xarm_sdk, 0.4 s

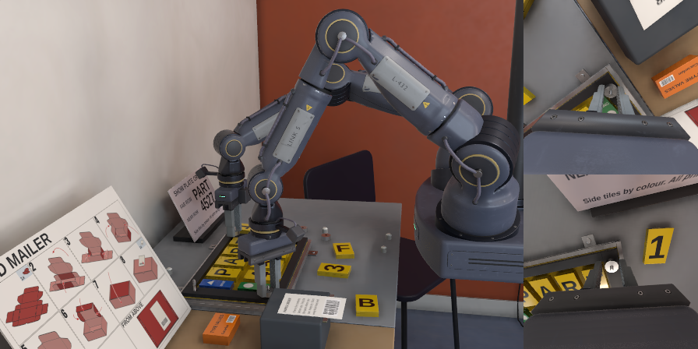R 630 -55 842, -1 0 -100, -14 -99 0, 32. L 469 253 842, 0 0 -100, 66 75 1, 22. Base. Camera 202 1341 1413, 23 -93 -28, -97 -23 -4
right.set_servo_cartesian([629.5, -55.3, 841.7, 179.9, 0.4, -8.0])
right.set_gripper_position(248)
left.set_servo_cartesian([469.2, 253.5, 842.2, 179.7, -0.1, 138.6])
left.set_gripper_position(173)
base.move(0.0, 0.0, 0.0)

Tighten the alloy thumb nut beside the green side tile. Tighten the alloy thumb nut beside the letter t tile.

right.set_servo_cartesian([629.5, -56.0, 841.7, 179.8, -0.1, -31.2])
right.set_gripper_position(0)
left.set_servo_cartesian([469.0, 253.9, 841.5, 179.8, -0.1, 115.6])
left.set_gripper_position(0)
base.move(-0.1, 0.0, 0.0)
